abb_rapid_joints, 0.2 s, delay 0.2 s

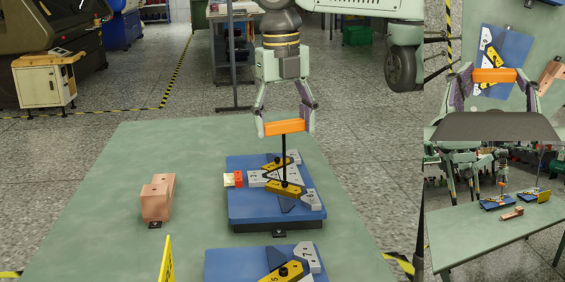R joints -98 111 71 116 -118 -97 -128, 548 223 171, -1 0 -100, 97 26 -1, 79. Torso joints 602. Base. Camera 632 1030 446, 6 -94 -34, -100 -4 -7
MoveAbsJ [-98.4,111.4,71.3,116.2,-117.7,-96.8,-127.7], vmax, fine, tool0;
g_MoveTo 79.2;
Set_torso [602.3];
Set_base [0.0,0.0,0.0];

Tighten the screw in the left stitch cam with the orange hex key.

MoveAbsJ [-98.3,110.2,71.7,116.7,-116.8,-96.8,-143.1], vmax, fine, tool0;
g_MoveTo 67.9;
Set_base [0.1,0.0,0.0];
